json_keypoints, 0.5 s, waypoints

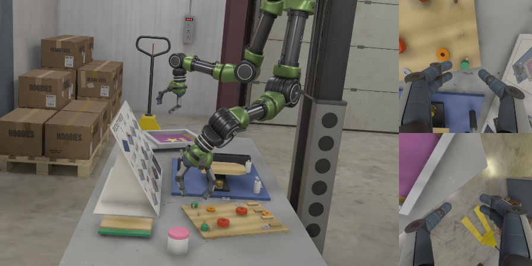R 521 -414 141, 46 -21 -86, 79 -35 51, 52, tips 0 -35 145, 12 34 146, -12 34 147. L 402 502 56, 0 1 -100, 100 0 0, 48, tips 0 33 146, 12 -32 146, -12 -32 146. Base. Camera 492 1853 587, -6 -97 -24, -100 4 8
{"right": {"points": [466.1, -389.1, 244.2, 493.1, -401.3, 122.5, 549.8, -426.4, 158.8], "thumb": [0.0, -35.0, 145.4], "index": [11.5, 34.0, 146.5], "middle": [-11.5, 34.0, 146.5]}, "left": {"points": [401.2, 501.8, 176.3, 435.5, 502.6, 56.5, 367.6, 502.3, 56.2], "thumb": [0.0, 32.8, 145.6], "index": [11.5, -32.3, 146.4], "middle": [-11.5, -32.1, 146.4]}, "base": [0.0, 0.0, 0.000]}

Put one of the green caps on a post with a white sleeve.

{"right": {"points": [466.0, -389.0, 244.2, 492.9, -401.1, 122.3, 550.1, -426.4, 159.0], "thumb": [0.0, -35.4, 145.3], "index": [11.5, 34.2, 146.4], "middle": [-11.5, 34.5, 146.5]}, "left": {"points": [403.0, 502.3, 155.3, 428.8, 502.4, 35.2, 376.2, 502.1, 35.4], "thumb": [0.0, 24.4, 145.6], "index": [11.5, -24.1, 146.5], "middle": [-11.5, -23.9, 146.4]}, "base": [0.0, 0.1, 0.000]}
